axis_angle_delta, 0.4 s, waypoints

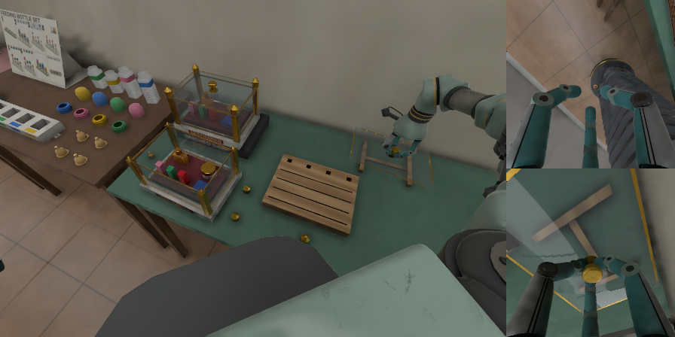R 415 -668 68, -1 0 -100, -23 -97 0, 12, tips 0 -12 144, 13 7 145, -13 7 145. L 299 344 273, 0 0 -100, 67 -74 0, 34, tips 0 25 146, 21 -13 147, -22 -13 147. Base. Camera 93 -27 636, 58 -21 -79, -34 -94 0

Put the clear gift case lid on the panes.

right position: 3.0 13.0 6.1; rotation: -0.71 0.30 -0.63 1.2; gripper: 2.9; thumb: 0.0 2.7 -1.9; index: -3.6 -1.9 -3.2; middle: 3.7 -2.0 -3.3
left position: 0.0 0.0 0.0; thumb: 0.0 0.0 0.0; index: 0.0 0.0 0.0; middle: 0.0 0.0 0.0
base: 0.0 0.0 0.0
